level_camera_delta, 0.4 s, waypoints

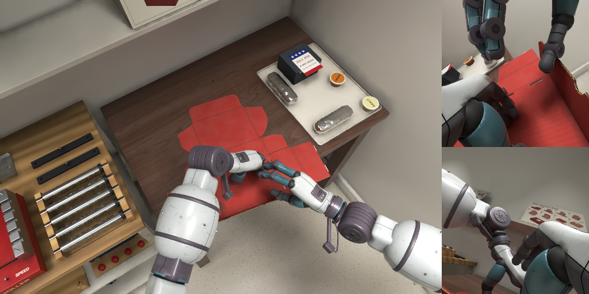R 100 878 333, -74 54 41, -37 -83 42, 62, tips 19 16 153, 30 99 155, 6 99 155. L 36 981 399, -2 100 2, -86 0 -51, 46, tips 22 -31 152, 30 -100 154, 6 -95 153. Base. Camera 1754, -4 89 46, 100 5 0

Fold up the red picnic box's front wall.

R535486516468507507499t502500500m500500500 L497506498499500502515t499514502i500502501m500495501 B500500500
